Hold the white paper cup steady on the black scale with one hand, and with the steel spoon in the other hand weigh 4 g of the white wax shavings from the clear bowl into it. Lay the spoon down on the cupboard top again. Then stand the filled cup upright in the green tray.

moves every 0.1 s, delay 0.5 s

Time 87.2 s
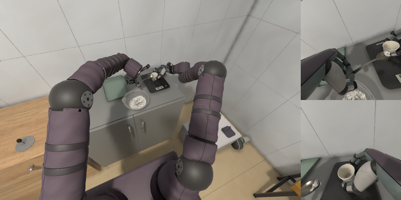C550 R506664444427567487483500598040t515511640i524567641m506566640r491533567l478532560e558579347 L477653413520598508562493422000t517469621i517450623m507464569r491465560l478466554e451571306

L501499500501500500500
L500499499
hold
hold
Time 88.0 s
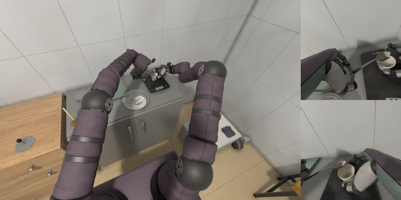C550 R506664444427567487483500598040t515511640i524567641m506566640r491533567l478532560e558579347 L483655424520597511568494427000t517469621i517450623m507464569r491465560l478466554e455584313

L492489511505515517500
L492488513506516519500
L494487513506516519500
L496486513506517520500
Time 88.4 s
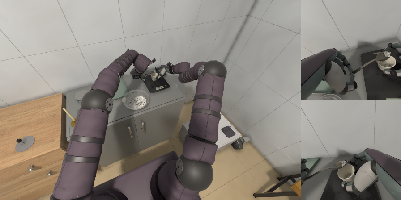C550 R506664444427567487483500598040t515511640i524567641m506566640r491533567l478532560e558579347 L482654425517598511566497425000t517469621i517450623m507464569r491465560l478466554e456585313

L497485513506517520500
L498485513506517520500
L499485513506517520500
L502485513506517519500
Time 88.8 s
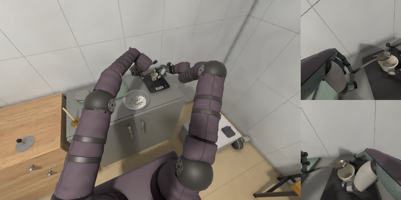C550 R506664444427567487483500598040t515511640i524567641m506566640r491533567l478532560e558579347 L479651429501599514553511416000t517469621i517450623m507464569r491465560l478466554e458585313

L503485512506517519500
L504485512506517520500
L505485511506517520500
L507485511506517520500
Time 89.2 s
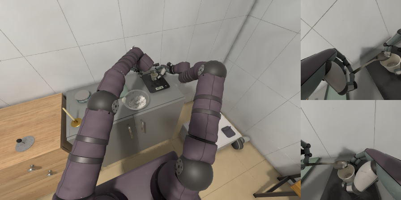C550 R506664444427567487483500598040t515511640i524567641m506566640r491533567l478532560e558579347 L477647434484596521533526409000t517469621i517450623m507464569r491465560l478466554e461586313

L509485510506517520500
L509486509506516520500
L510486508506516519500
L512487507506517519500
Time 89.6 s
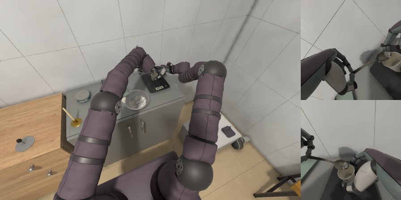C550 R506664444427567487483500598040t515511640i524567641m506566640r491533567l478532560e558579347 L477643438469590531510535407000t517469621i517450623m507464569r491465560l478466554e463586312

L514487507506517519500
L513488506505516518500
L511491504504512515500t500499500i501504497
L508493502503509510500
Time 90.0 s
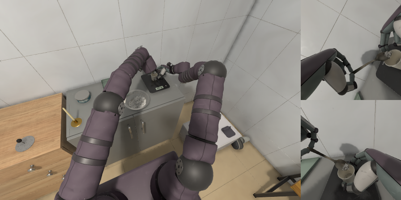C550 R506664444427567487483500598040t515511640i524567641m506566640r491533567l478532560e558579347 L479638443457580542485540410000t517469621i518450623m507464569r491465560l478466554e466585312

L503494498502504505500
L497494493500500502500e505493496
L489491480498493499500
L481489466495487497500
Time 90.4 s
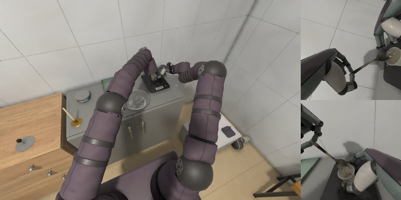C550 R506664444427567487483500598040t515511640i524567641m506566640r491533567l478532560e558579347 L483634446450568554462539416000t517469621i518450623m507464569r491465560l478466554e468585311

L474491453493482495500
L468497444492479494500
L465502439491477494500
L465505436491476494500
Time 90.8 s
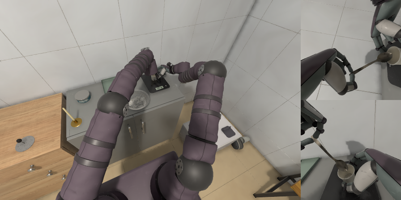C550 R506664444427567487483500598040t515511640i524567641m506566640r491533567l478532560e558579347 L484632446449563558456538419000t517470622i518451622m507464569r491465560l478466554e470582309

L465505434490475494500e495468476
Rt500501500 L466506434490475494500e494472478
Ri500499500 L466506434490475494500e492474479
Rt500499500i500501500m500501500 L467506434490475494500e489477481
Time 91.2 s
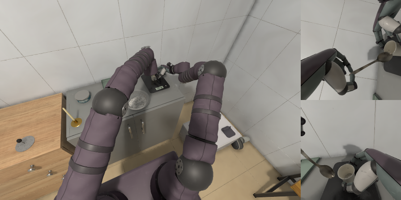C550 R506664444427567487483500598040t515511640i524567641m506566640r491533567l478532560e558579347 L476631432443569544472534410000t517470622i518451622m507464569r491465560l478466554e470569301

Rt500497500i500504500m500504500 L468505434490475494500t500497498i500502499e487478482
R499498499t500495500i500505500m500505500 L469506435490475494500e486481483
Rt500497500i500506500m500506500 L470511438490476494500e487485488
Rt500501500r500500502l500500502 L473519442490476493500e488491493
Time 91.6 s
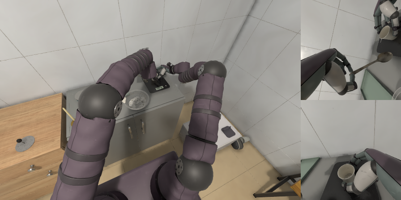C550 R506664444427567487483500598041t515511640i524567641m506566640r491533567l478532560e558579347 L466633412440577523498527404000t517470622i518451622m507464569r491465560l478466554e468559294

Rm500503500r500499502 L476529448490476494500e491499501
R500498498r500499502l500500502 L480537455490477494500e494506508
L485540465492481495500e498510513
Rr500500501l500500501 L489537475494486496500
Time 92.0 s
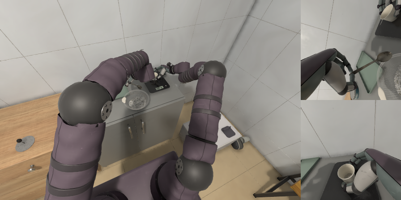C550 R506664444427567487483500598049t516507640i524571641m506571640r491533567l478532560e558579347 L456635391442582500524517404000t516469622i518451622m507464569r491465560l478466554e465552287

L494529485
L497520492498496499500
hold
L499505498
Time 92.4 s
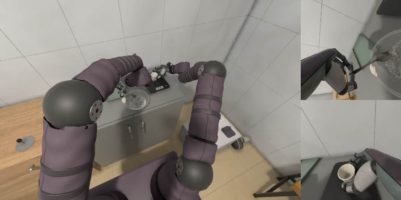C550 R506663444427567487483500598050t515509640i524574641m506574640r491532569l478532562e558579347 L450644374451584479547506412000t516469621i518450622m507464569r491465560l478466554e462552288

hold
hold
hold
hold
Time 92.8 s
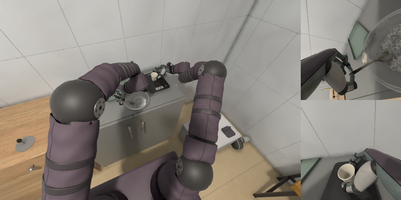C550 R506663444427567487483500598050t515509640i524574641m506574640r491532570l478532563e558578347 L448653369455584471555501417000t516469621i518450622m507464569r491465560l478466554e463554291

hold
hold
hold
hold
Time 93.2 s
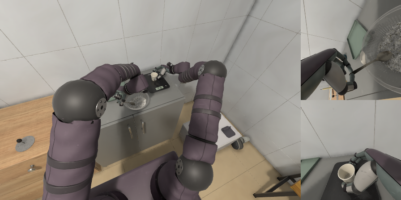C550 R506663444427567487483500598050t515509640i524574641m506574640r491532570l478532563e558578347 L448654369455584470556500417000t516469621i518450622m507464569r491465560l478466554e463554291

hold
hold
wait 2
R499498501t500505500i500495500m500496500 L503502500502500498500
R499498502 L506505501503500495500
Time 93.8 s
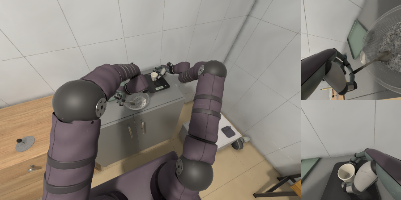C550 R506663444427567487483500598050t515509640i524574641m506574640r491532570l478532563e558578347 L448654369455584470556500417000t516469621i518450622m507464569r491465560l478466554e462554291

Ri500495500m500496500 L510509504505500491500
Rt500497500i500499500m500496500 L512511506507500489500
Rm500496501 L514512507508500488500
Rm500495500 L515511508507500489500
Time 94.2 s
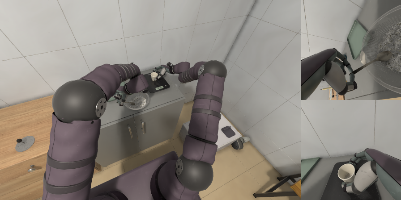C550 R506663444427567487483500598050t515509640i524574641m506574640r491532570l478532563e558578347 L448654369455584470556500417000t516469621i518450622m507464569r491465560l478466554e462554291

R500498499m500495500 L515508508506500491500
Rt500502500i500499500m500499500 L513506508505500493500
Rt500504500i500498500r500500499l500500499 L510503507506500491500
Rm500500499r500500498l500500498 L506501505507500489500
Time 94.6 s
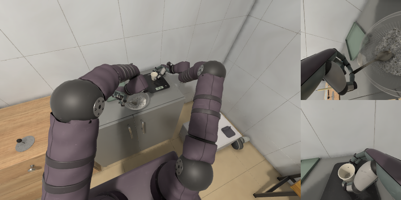C550 R506663445427567487483500598044t515510640i524570641m506569640r491532570l478532563e558579347 L451657371462589475556500417000t516469621i518450622m507464569r491465560l478466554e461554291

Rm500498499 L502499503510500484500t501497499i500502500e484489491
Rr500500498 L500498501512500481500
Ri500499499l500500499 L498494500514500479500
L497491498514500479500
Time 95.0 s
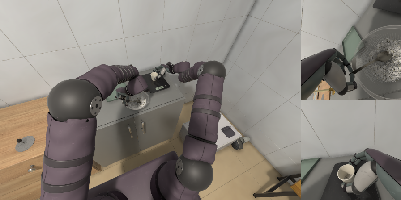C550 R506663445427567487483500598044t515509640i524570641m506566641r491532570l478532563e558579347 L456660374471594481556500417000t516469621i518450622m507464569r491465560l478466554e460554292

R499500499 L497492499514499479500
L499494502513499481500
L507492515510498485500
R500500499 L514487529506497490500
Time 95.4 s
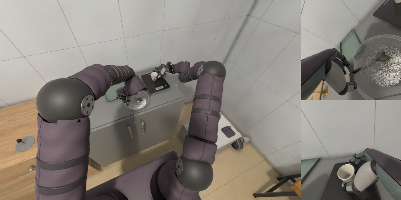C550 R506663445427567487483500598042t516510640i524569641m506567641r491532568l478532561e558579347 L458661376486599491556500417000t516469621i517450623m507464569r491465560l478466554e454550288

L521484542504495494500
R500500499 L525485548502495496500e511522526
L527489551502494498500e517528530
Rt499502500 L529492553502494498500e520533533
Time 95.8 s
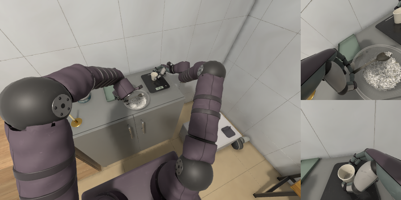C550 R506663445427567487483500598042t516510640i524568640m506566641r491532567l478532560e558579348 L459659377508600506556500417000t516469621i517450623m507464569r491465560l478466554e447547284

L530494554502494498500e520538535
L529496554502495498500e520542536
L530500554502495498500e517549538
L529503553503495498500e516556538
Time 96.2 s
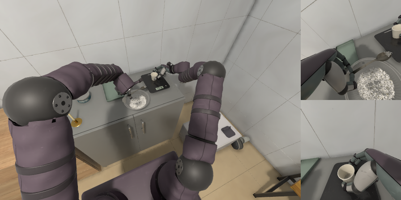C550 R506664445427567487483500598042t516511640i524568640m506566641r491532567l478532560e558579348 L465655390514598510560500420000t516469621i517450623m507464569r491465560l478466554e449552291

L526504547503495498500e514557535
L520504538502496498500e512553528
Rt500503500 L513502524e508537519
Le504522510
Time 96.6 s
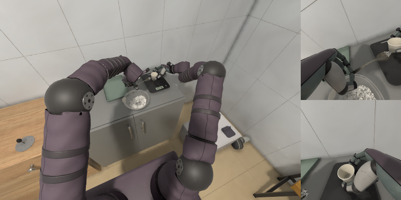C550 R506663445427567487483500598041t515511640i524568640m506566641r491532567l478532560e558579347 L474653408515598512565500424000t516469621i517450623m507464569r491465560l478466554e454564301

hold
hold
L500499499501500500500i501503498
Ri500499500
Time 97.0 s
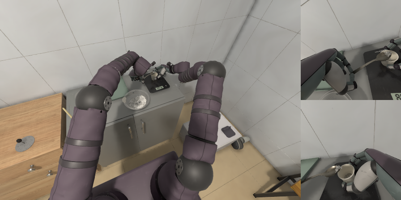C550 R506664445427567487483500598041t515511640i524568640m506566641r491532567l478532560e558579347 L482654422516598515568500427000t517469621i517450623m507464569r491465560l478466554e458580311

hold
hold
hold
hold
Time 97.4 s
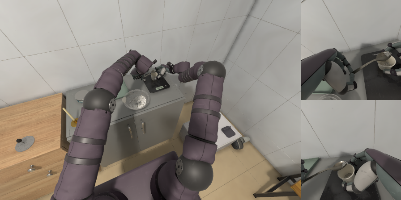C550 R506663445427567487483500598041t515512640i524568640m506566641r491532567l478532560e558579347 L483655424516597515569500427000t517469621i517450623m507464569r491465560l478466554e458582311

hold
hold
hold
L498497500501502503500
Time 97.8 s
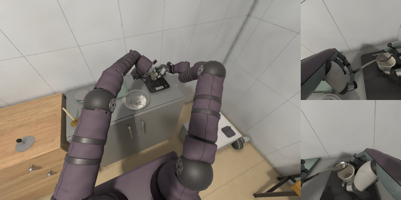C550 R506663445427567487483500598040t515512640i524568640m506566641r491532567l478532560e558579347 L483655424516597516569500427000t517469621i518450623m507464569r491465560l478466554e458582311

L496495503501505506500
L494492507502509511500
L492490510503512515500
L492489512504515518500
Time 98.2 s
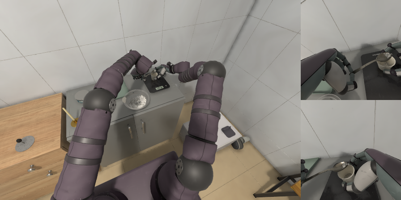C550 R506663445427567487483500598040t515512640i524568640m506566641r491532567l478532560e558579347 L483655424516597516569500427000t517469621i518450623m507464569r491465560l478466554e458582311

L493487513505516519500
L494486513505517520500
L495485513505517520500
L497485513505517520500
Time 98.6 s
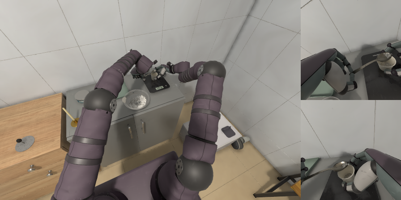C550 R506663445427567487483500598040t515512640i524568640m506566641r491532567l478532560e558579347 L482653426510598516564505424000t517469621i518450623m507464569r491465560l478466554e459583312

L498485513505517520500
L500485514505517520500
L501484513505517520500
L503484513505517520500
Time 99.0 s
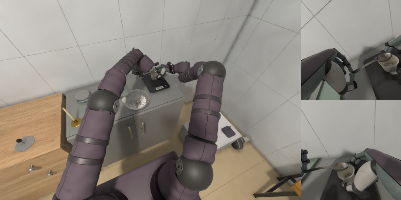C550 R506663445427567487483500598040t515512640i524568640m506566641r491532567l478532560e558579347 L479650430493598520548520415000t517469621i518450623m507464569r491465560l478466554e462583312

L504484512505517520500
L506484512505517520500
L507485511505517520500
L509486511505517520500
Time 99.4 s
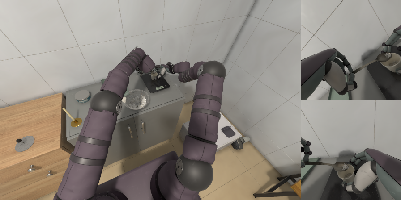C550 R506663445427567487483500598040t515512640i524568640m506566641r491532567l478532560e558579347 L477645435477594527526532409000t517469621i518450623m507464569r491465560l478466554e464585312

L510486510505517520500
L511487509505517519500
L512487509505517519500
L513488507505516518500
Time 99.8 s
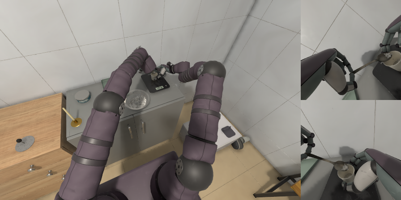C550 R506663445427567487483500598040t515512640i524568640m506566641r491532567l478532560e558579347 L478640440463586536501540408000t517469621i518450623m507464569r491465560l478466554e466585311

L512489506504514517500
L509492503503510513500
L505494501
L500494496501501503500
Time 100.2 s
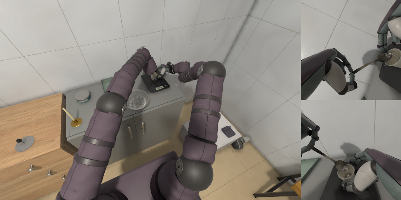C550 R506663445427567487483500598040t515512640i524568640m506566641r491532567l478532560e558579347 L480636444453575548476541412000t517469621i518450623m507464569r491465560l478466554e468585311

L495493489499497500500
L488490476497490497500e506477488
L481489464495484496500
L475493453494480495500
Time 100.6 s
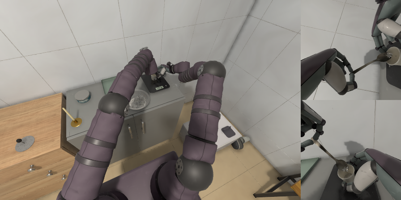C550 R506663445427567487483500598040t515512640i524568640m506566641r491532567l478532560e558579347 L484633447449564557457538418000t517469621i518450623m507464569r491465560l478466554e469586311

L471498447493477494500
L469503443493476494500
L468505442492475494500
L469506441492475494500e500474480
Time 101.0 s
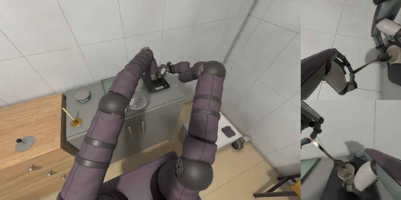C550 R506663445427567487483500598040t515512640i524568640m506566641r491532567l478532560e558579347 L482631444446565554460537416000t517469621i518450623m507464569r491465560l478466554e471580308

L470505441492474494500e499477482
L471505440492474494500e497479483
L472505441492474493500e495481485
L472505441492475493500
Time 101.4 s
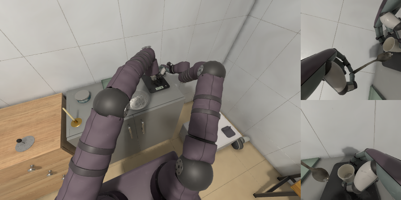C550 R506664445427567487483500598040t515512640i524568640m506566641r491532567l478532560e558579347 L474631428441571537483533407000t517469621i518450623m507464569r491465560l478466554e472568300

L473505441491475494500
L475505442491475494500
L476507443491475494500
L478513447492475494500
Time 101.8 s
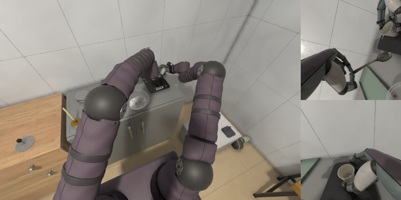C550 R506664445427567487483500598040t515512640i524568640m506566641r491532567l478532560e558579347 L465633409439578515510527404000t517469621i518450623m507464569r491465560l478466554e472561294

L480521452492475494500
L483529458492475494500e496506508
L486535464492477494500e497510512
L489535472494481495500e499512514
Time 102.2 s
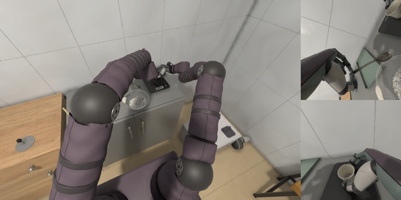C550 R506664445427567487483500598040t515512640i524568640m506566641r491532567l478532560e558579348 L457635390443582493536517408000t517469621i518450623m507464569r491465560l478466554e468555290

L492533480495486496500e499513514
L495526488
L498519493
L499511497
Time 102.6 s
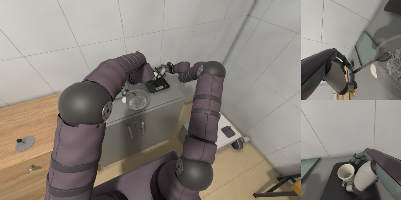C550 R506664445427567487483500598040t515512640i524568640m506566641r491532567l478532560e558579348 L452642375453584473559507420000t517469621i518450623m507464569r491465560l478466554e466555290

hold
hold
hold
hold
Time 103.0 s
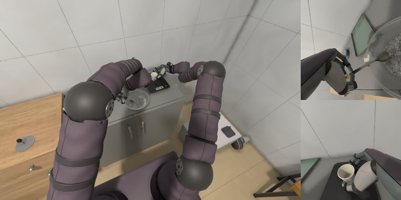C550 R506664445427567487483500598040t515512640i524568640m506566641r491532567l478532560e558579347 L450652368461584463570501429000t517469621i518450623m507464569r491465560l478466554e466558293

hold
hold
hold
hold
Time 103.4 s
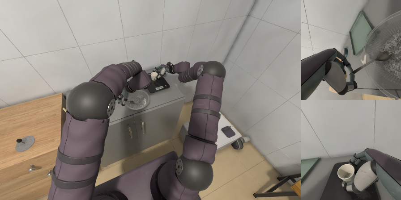C550 R506664445427567487483500598040t515512640i524568640m506566641r491532567l478532560e558579347 L450654368462584462571500429000t517469621i518450623m507464569r491465560l478466554e466559294

L501502500502500498500
L504505502504500496500
L507509505507500493500
L510511507509500491500
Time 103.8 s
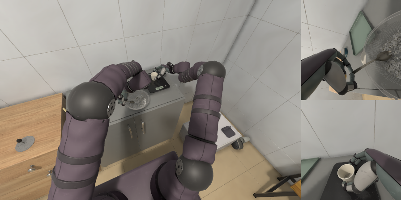C550 R506664445427567487483500598040t515512640i524568640m506566641r491532567l478532560e558579348 L450654368462584462571500429000t517469621i518450623m507464569r491465560l478466554e466559294

L512512508509500490500
L512510509509500491500
L511507508508500492500
L507505507508500492500
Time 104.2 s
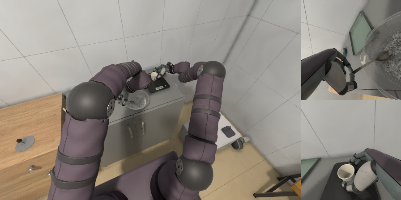C550 R506664445427567487483500598040t515512640i524568640m506566641r491532567l478532560e558579348 L451655369464586464571500429000t517469621i518450623m507464569r491465560l478466554e465558294

L503503505511500489500
L499501504514500486500
L496496503516500483500e480480483
L495493501518500482500
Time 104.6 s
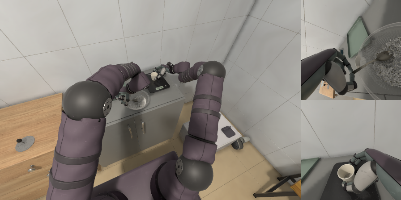C550 R506664445427567487483500598040t515512640i524568640m506566641r491532567l478532560e558579348 L455659372472592473571500429000t517469621i518450623m507464569r491465560l478466554e464558294

L495493498518500482500
L496495497518500482500
L501495502515501484500
L507494512512501487500
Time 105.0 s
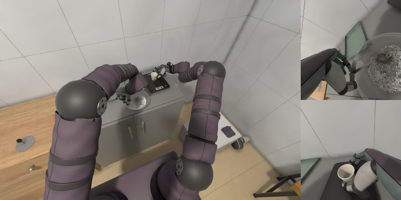C550 R506664445427567487483500598040t515512640i524568640m506566641r491532567l478532560e558579347 L456661375483597484571501429000t517469621i518450623m507464569r491465560l478466554e459554291

L515489525508501491500
L520485536505500494500
L525485545503500496500
L527488549503500498500e508524527
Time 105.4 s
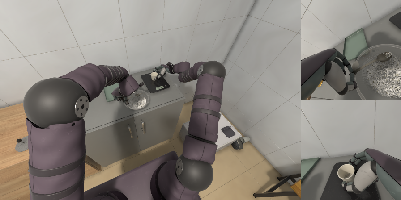C550 R506664445427567487483500598040t515512640i524568640m506566641r491532567l478532560e558579348 L456659376502600502571501429000t517469621i518450623m507464569r491465560l478466554e454548284

L529491551502501498500e512529531
L530493552502501498500
L529495553502501498500
L529498552502501498500e507544536
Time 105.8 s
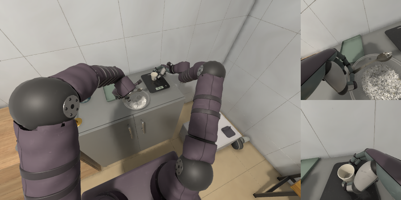C550 R506664445427567487483500598040t515512640i524568640m506566641r491532567l478532560e558579348 L461656384511599511570500429000t517469621i518450623m507464569r491465560l478466554e452550287

L529501552503501498500e507550537
L528503550e506555536
L524504544e506556533
L520504535502500498500
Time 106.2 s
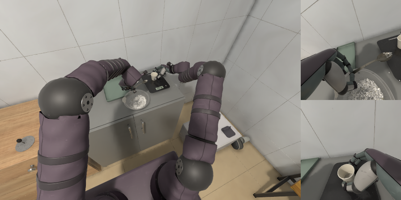C550 R506664445427567487483500598040t515512640i524568640m506566641r491532567l478532560e558579347 L470653401513598513570500429000t517469621i518450623m507464569r491465560l478466554e455559297

L512502522
L506501511
hold
hold
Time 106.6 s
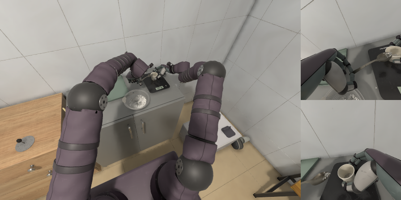C550 R506663445427567487483500598040t515512640i524568640m506566641r491532567l478532560e558579347 L479654417515598514569500428000t517469621i518450623m507464569r491465560l478466554e457574308

hold
hold
hold
L498497501501503503500
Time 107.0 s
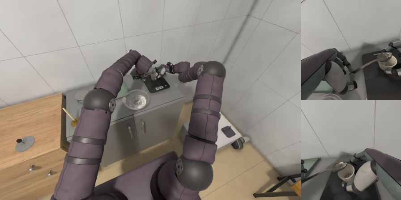C550 R506664445427567487483500598040t515512640i524568640m506566641r491532567l478532560e558579347 L483655425516598515569500428000t517469621i518450623m507464569r491465560l478466554e458583312

L496495503502505506500
L494492506503509511500
L493490509504512515500
L492488511504515518500
